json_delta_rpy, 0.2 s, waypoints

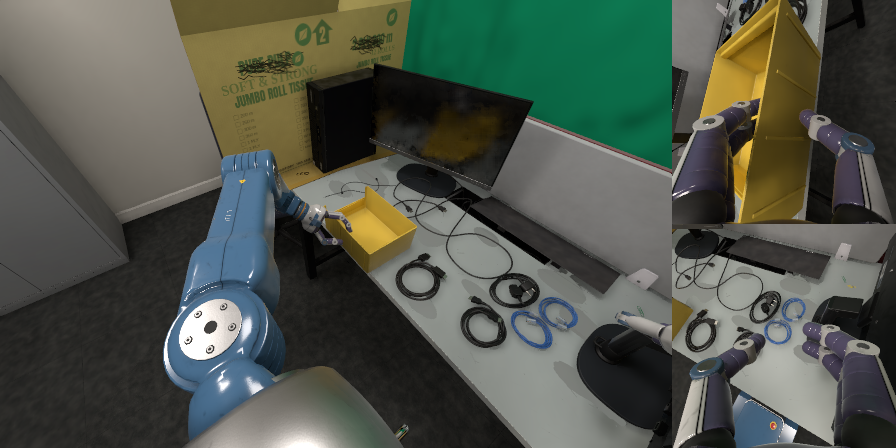R 675 -65 291, 57 37 -73, 46 -88 -9, 41, tips 0 -30 146, 12 28 146, -12 28 146. L 485 566 79, 60 -57 -57, -73 -10 -68, 34, tips 0 26 146, 12 -25 146, -12 -25 146. Camera 125 67 770, 38 58 -72, 82 -57 -2

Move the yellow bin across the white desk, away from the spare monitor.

{"right": {"position": {"x": 0.0, "y": -0.1, "z": 0.1}, "rotation": {"roll": 0.1, "pitch": 0.0, "yaw": 0.1}, "grip": 0.33, "thumb": {"thumb_x": 0.0, "thumb_y": -0.8, "thumb_z": -0.6}, "index": {"index_x": 0.0, "index_y": 0.4, "index_z": 0.1}, "middle": {"middle_x": 0.0, "middle_y": 0.4, "middle_z": 0.1}}, "left": {"position": {"x": -1.2, "y": -0.3, "z": 1.2}, "thumb": {"thumb_x": 0.0, "thumb_y": -0.5, "thumb_z": 0.3}, "index": {"index_x": 0.0, "index_y": -0.6, "index_z": 0.1}, "middle": {"middle_x": 0.0, "middle_y": -0.6, "middle_z": 0.1}}}
